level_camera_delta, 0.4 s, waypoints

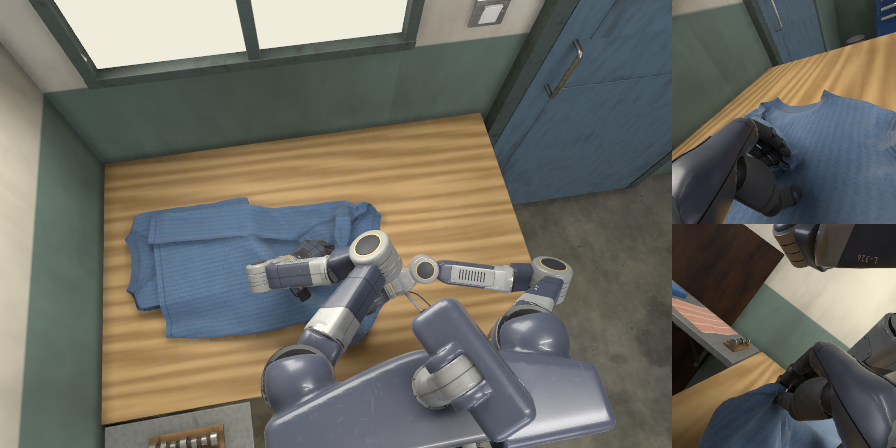R 32 1187 244, -58 77 -27, -70 -64 -32, 0, tips 13 44 124, 22 54 127, 3 46 124, -12 47 122, -28 48 109. L -8 1289 416, 35 94 1, -60 24 -77, 36, tips 15 -21 124, 21 -72 125, 4 -72 125, -12 -73 122, -28 -75 109. Base. Camera 1314, 1 92 39, 100 -2 0

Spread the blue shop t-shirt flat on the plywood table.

R500500500t507535480i497475488m502492496 L495478496502500502499t500500500i500500500l500499499 B500500500
